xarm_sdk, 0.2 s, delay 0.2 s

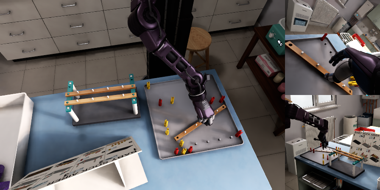R 560 -19 53, 1 1 -100, 92 39 2, 30, tips 13 18 105, 20 61 106, 5 61 106, -8 33 56, -18 33 50. Base. Camera 879 -307 809, -53 7 -84, 17 99 -3
arm.set_servo_cartesian([559.9, -19.2, 53.3, 179.0, -0.2, 112.9])
arm.set_gripper_position(317)
arm.move_thumb(12.9, 18.1, 104.7)
arm.move_index(20.0, 60.8, 105.6)
arm.move_middle(5.1, 60.6, 105.6)
arm.move_ring(-8.0, 33.4, 55.5)
arm.move_little(-18.3, 32.7, 49.8)
base.move(0.0, 0.0, 0.0)

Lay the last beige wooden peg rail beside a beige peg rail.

arm.set_servo_cartesian([560.7, -17.8, 45.6, 178.9, 0.0, 113.1])
arm.set_gripper_position(284)
arm.move_thumb(12.9, 21.1, 104.7)
arm.move_index(20.0, 57.8, 105.6)
arm.move_middle(5.1, 57.6, 105.6)
arm.move_ring(-8.1, 33.8, 55.2)
arm.move_little(-18.2, 32.7, 49.8)
base.move(-0.1, 0.0, 0.0)
